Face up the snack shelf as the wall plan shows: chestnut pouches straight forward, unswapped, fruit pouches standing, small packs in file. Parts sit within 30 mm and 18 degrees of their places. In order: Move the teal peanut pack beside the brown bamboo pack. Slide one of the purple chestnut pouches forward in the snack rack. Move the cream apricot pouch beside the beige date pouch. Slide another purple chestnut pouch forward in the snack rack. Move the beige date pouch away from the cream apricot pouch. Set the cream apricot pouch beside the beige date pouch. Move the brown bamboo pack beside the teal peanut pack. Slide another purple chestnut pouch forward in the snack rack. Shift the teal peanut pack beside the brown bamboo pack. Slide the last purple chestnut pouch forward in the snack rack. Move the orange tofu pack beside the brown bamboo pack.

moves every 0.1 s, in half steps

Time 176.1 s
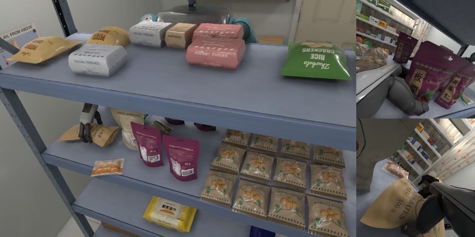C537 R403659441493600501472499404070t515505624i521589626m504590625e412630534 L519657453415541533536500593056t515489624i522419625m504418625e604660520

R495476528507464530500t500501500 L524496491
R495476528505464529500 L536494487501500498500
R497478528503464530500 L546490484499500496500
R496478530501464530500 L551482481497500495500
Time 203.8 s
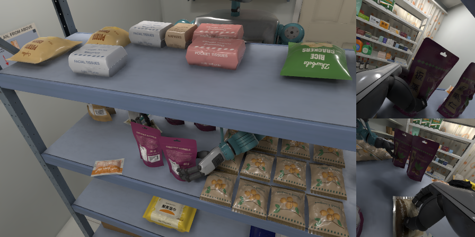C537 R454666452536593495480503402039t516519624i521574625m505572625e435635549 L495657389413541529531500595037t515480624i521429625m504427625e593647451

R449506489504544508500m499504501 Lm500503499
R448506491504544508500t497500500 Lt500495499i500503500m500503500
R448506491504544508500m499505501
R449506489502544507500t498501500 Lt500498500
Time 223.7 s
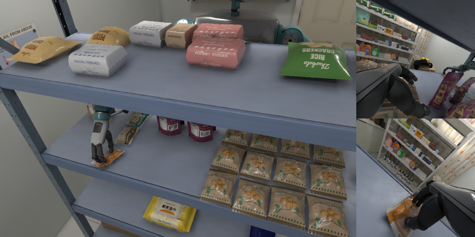C537 R421666416505600494473496404039t514520625i521575625m504575626e446627509 L552641429418547531536500593070t515495624i521411625m504411625e659646470

R495508522509462509500i500499501
R496506520508470507500
R497506516504480506500
R499508510503488503500i500499500
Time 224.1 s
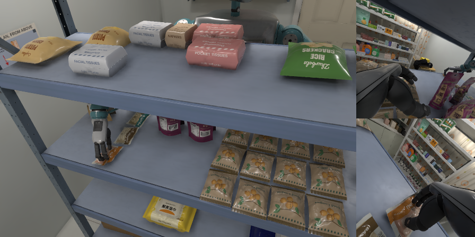C537 R420666419501600499495499400040t514519624i521574626m504575626e445625509 L552641429418547531536500593070t515495624i521411625m504411625e659646470

Rt500496500m500500499
Ri500500499
hold
Rt501497500
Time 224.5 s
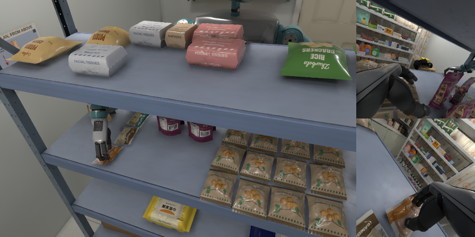C537 R420666419500600499497499400041t514519624i521574625m504575625e445625509 L552641429418547531536500593070t515495624i521411625m504411625e659646470

R499504504t501491501i500506500m500506501
R499500504t501490501i500506500
R499490504t501490500i500506500m500506500
R501478504500502500500i500504500
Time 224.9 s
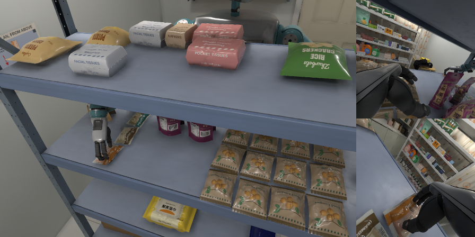C537 R420664420500600500497500400055t515511625i521580625m504581625e445625509 L552641429418547531536500593070t515495624i521411625m504411625e659646470

R503466509497506501500t500491499i500505500m500505500
R509462518493512502500t500492500i500508500m500508500
R513462530489520503500t500496500i500507500
R520468542485526501500
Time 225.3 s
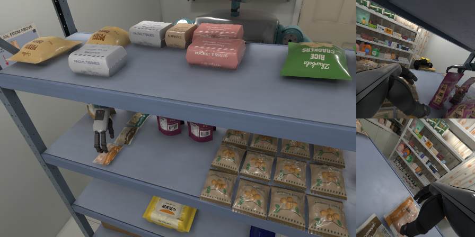C537 R422656424498600494486493401070t515503624i521588625m504589625e441627517 L552641429418547532536500593070t515495624i521411625m504411625e659646470

R523472550482530503500t500501500
R527472553482528504500
R529470558482524504500
R532470570480518504500
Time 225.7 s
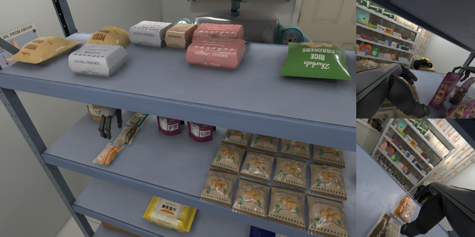C537 R427650435492598480468479408070t515504624i521589625m504589625e437633533 L552641429418547532536500593070t515495624i521411625m504411625e659646470

R534470583480512504500e479498602
R536470594481504506500
R537470597483500507500
R537472592484500505500
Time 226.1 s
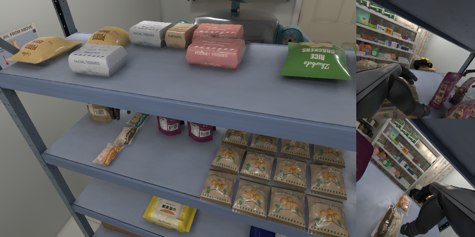C537 R434644454487593467466464413070t515504624i521589625m504589625e433630557 L551641429418547532536500593070t515495624i521411625m504411625e659646470

R532476576486500504500
R524484554491498503500
R513492532495498503500
R504496512
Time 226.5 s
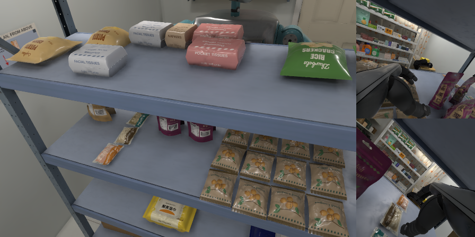C537 R439641464485591461468458415070t515504624i521589625m504589625e432621572 L552641429418547531536500593070t515495624i521411625m504411625e659646470

hold
R500500500
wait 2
B499500500
B492500500
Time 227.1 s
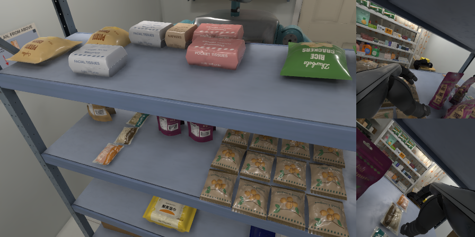C537 R439641464485591461468458415070t515504624i521589625m504589625e432620573 L552641429418547531536500593070t515495624i521411625m504411625e659646470

B480499500
B465498500
L503496509 B453498500
B445498500
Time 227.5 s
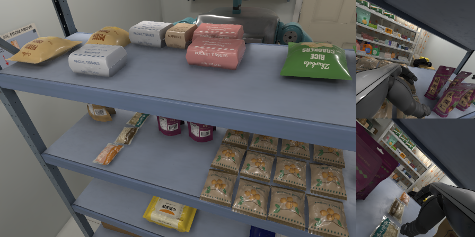C537 R442641474485591461467458415070t515504624i521589625m504589625e436620586 L555641438418547532536500593070t515495624i521411625m504411625e664646483

B441498500
B442498500
B446499500
B454499500
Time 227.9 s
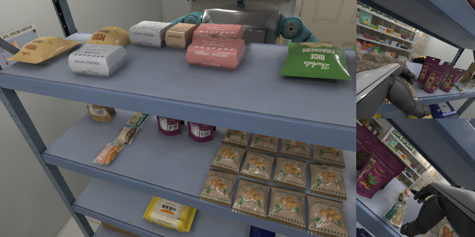C537 R453640501485591461468458415070t515504624i521589625m504589625e446620609 L566641466418547531536500593070t515495624i521411625m504411625e673646507

B465499500
B478499500
hold
hold
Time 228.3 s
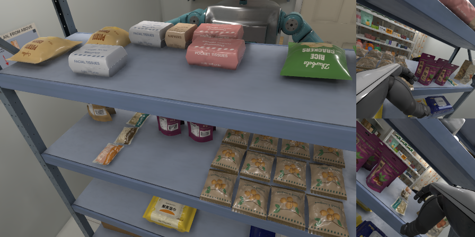C537 R457640512485591461468458415070t515504624i521589625m504589625e450620620 L570641476418547531536500593070t515495624i521411625m504411625e677646517

hold
hold
hold
hold
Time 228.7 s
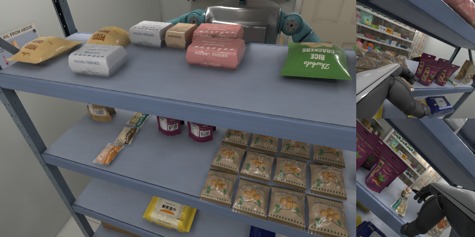C537 R457641511485591461468458415070t515504624i521589625m504589625e449620619 L569641475418547532536500593070t515495624i521411625m504411625e677646516

hold
hold
hold
hold
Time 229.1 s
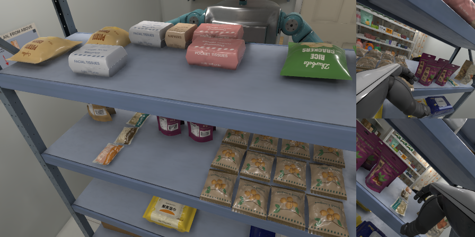C537 R457641511485591461468458415070t515504624i521589625m504589625e449620619 L569641475418547532536500593070t515495624i521411625m504411625e677646516

hold
hold
hold
hold
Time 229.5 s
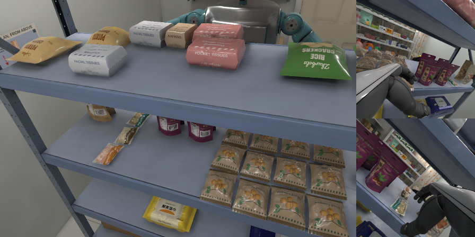C537 R457641511485591461468458415070t515504624i521589625m504589625e449620619 L569641475418547531536500593070t515495624i521411625m504411625e677646516

hold
hold
hold
hold
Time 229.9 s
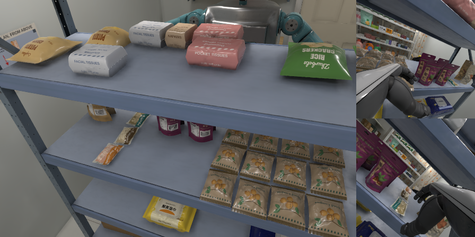C537 R457641511485591461468458415070t515504624i521589625m504589625e449620619 L569641475418547531536500593070t515495624i521411625m504411625e677646516

hold
hold
hold
hold
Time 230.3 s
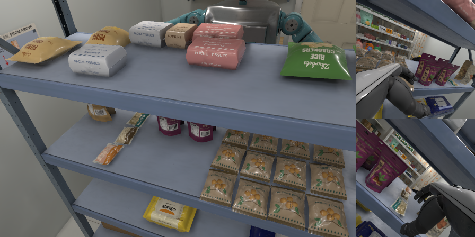C537 R457641511485591461468458415070t515504624i521589625m504589625e449620619 L569641475418547531536500593070t515495624i521411625m504411625e677646516

done
